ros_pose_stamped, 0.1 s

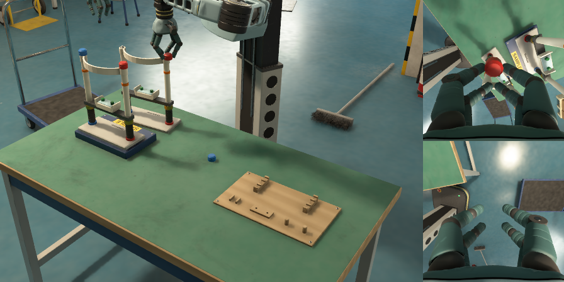R 429 -500 1050, 0 0 -100, 29 -96 0, 29, tips 18 -23 131, 19 23 131, -19 23 131, -19 -22 131. L 385 136 1074, 1 0 -100, 100 -6 1, 25, tips 19 21 131, 19 -20 131, -19 -8 128, -19 10 128. Base. Camera 1074 1761 1787, -40 -75 -52, -88 47 0
right_pose: {position: {x: 0.4289, y: -0.4995, z: 1.0502}, orientation: {x: 0.989, y: 0.145, z: 0.000, w: 0.000}}
right_gripper: {position: 0.0294}
right_thumb: {thumb_x: 0.0183, thumb_y: -0.0231, thumb_z: 0.1313}
right_index: {index_x: 0.0186, index_y: 0.0225, index_z: 0.1308}
right_middle: {middle_x: -0.0186, middle_y: 0.0227, middle_z: 0.1310}
right_ring: {ring_x: -0.0186, ring_y: -0.0224, ring_z: 0.1307}
left_pose: {position: {x: 0.3845, y: 0.1364, z: 1.0742}, orientation: {x: 0.729, y: 0.685, z: 0.005, w: 0.001}}
left_gripper: {position: 0.0245}
left_thumb: {thumb_x: 0.0186, thumb_y: 0.0208, thumb_z: 0.1312}
left_index: {index_x: 0.0186, index_y: -0.0199, index_z: 0.1310}
left_middle: {middle_x: -0.0186, middle_y: -0.0085, middle_z: 0.1279}
left_ring: {ring_x: -0.0186, ring_y: 0.0097, ring_z: 0.1283}
base: {forward: 0.0000, left: 0.0000, turn_left: 0.000}

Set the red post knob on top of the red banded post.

right_pose: {position: {x: 0.4290, y: -0.5000, z: 1.0502}, orientation: {x: 0.989, y: 0.145, z: 0.000, w: -0.001}}
right_gripper: {position: 0.0296}
right_index: {index_x: 0.0186, index_y: 0.0226, index_z: 0.1308}
right_middle: {middle_x: -0.0186, middle_y: 0.0230, middle_z: 0.1310}
right_ring: {ring_x: -0.0186, ring_y: -0.0227, ring_z: 0.1308}
left_pose: {position: {x: 0.3658, y: 0.0781, z: 1.0976}, orientation: {x: 0.766, y: 0.643, z: -0.001, w: -0.002}}
left_gripper: {position: 0.0092}
left_thumb: {thumb_x: 0.0186, thumb_y: 0.0132, thumb_z: 0.1292}
left_index: {index_x: 0.0186, index_y: -0.0083, index_z: 0.1271}
left_middle: {middle_x: -0.0186, middle_y: -0.0088, middle_z: 0.1280}
left_ring: {ring_x: -0.0186, ring_y: 0.0094, ring_z: 0.1280}
